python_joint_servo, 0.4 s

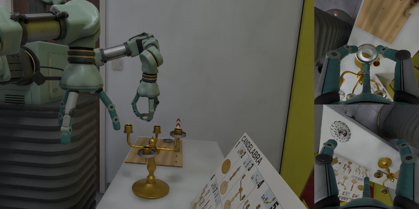R joints 101 72 -79 133 -119 130 106, 329 -329 309, 0 0 -100, 0 100 0, 142, tips 0 -82 147, 71 41 147, -71 41 147. L joints 111 23 -110 111 -104 101 106, 417 112 250, -8 19 -98, 57 81 11, 51, tips 0 34 146, 28 -16 146, -30 -17 146. Torso joints 365. Base. Camera 551 -845 464, -9 98 -17, 99 10 4
right.servo_j([1.766, 1.254, -1.376, 2.315, -2.084, 2.269, 1.854])
right.gripper.move(0.142)
right.move_thumb(0.000, -0.082, 0.147)
right.move_index(0.071, 0.041, 0.147)
right.move_middle(-0.071, 0.041, 0.147)
left.servo_j([1.943, 0.395, -1.919, 1.936, -1.807, 1.770, 1.852])
left.gripper.move(0.051)
left.move_thumb(0.000, 0.034, 0.146)
left.move_index(0.028, -0.016, 0.146)
left.move_middle(-0.030, -0.017, 0.146)
torso.move(0.365)
base.move(0.000, 0.000, 0.000)

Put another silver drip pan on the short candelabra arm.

right.servo_j([1.766, 1.253, -1.375, 2.316, -2.083, 2.269, 1.856])
left.servo_j([2.001, 0.090, -1.823, 1.757, -1.686, 1.892, 1.863])
left.gripper.move(0.036)
left.move_thumb(0.000, 0.026, 0.144)
left.move_index(0.018, -0.010, 0.143)
left.move_middle(-0.019, -0.011, 0.143)
